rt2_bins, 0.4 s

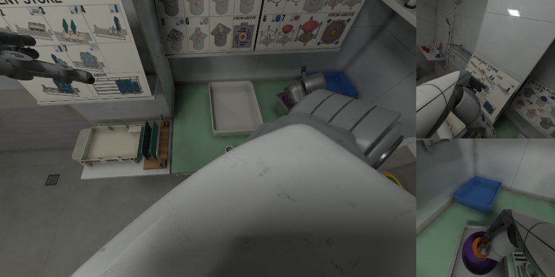R 228 -799 120, 48 -6 -88, -55 -80 -25, 0, tips 17 41 134, 18 62 135, 7 48 73, -11 44 64. L 403 -21 634, 27 -76 -59, -94 -34 0, 104, tips 9 10 133, 25 -112 135, 7 -113 135, -11 -113 131. Base. Camera 100 -46 780, 35 -32 -88, -67 -74 0

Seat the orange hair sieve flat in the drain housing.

0 130 130 128 116 151 127 255 128 128 128 128 128 128 128 128 126 128 129 126 128 128 128 128 128 128 0 128 128 128 128 128 128 128 128 128 128 128 128 128 128 128
